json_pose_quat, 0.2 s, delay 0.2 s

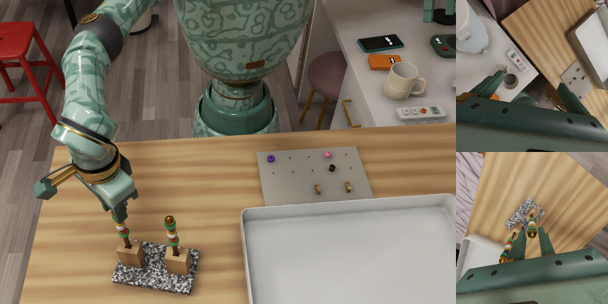R 635 -444 227, -1 -1 -100, -86 -50 1, 25. L 338 412 280, 43 -3 -90, 38 -90 22, 110. Base. Camera 1078 -372 874, -61 19 -77, 30 95 0
{"right": {"position": [0.635, -0.444, 0.227], "rotation": [0.008, 0.867, -0.498, 0.000], "gripper": 0.025}, "left": {"position": [0.338, 0.412, 0.280], "rotation": [0.065, 0.950, 0.217, 0.213], "gripper": 0.110}, "base": [0.000, 0.000, 0.000]}

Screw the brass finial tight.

{"right": {"rotation": [0.008, 0.867, -0.499, 0.000], "gripper": 0.019}}
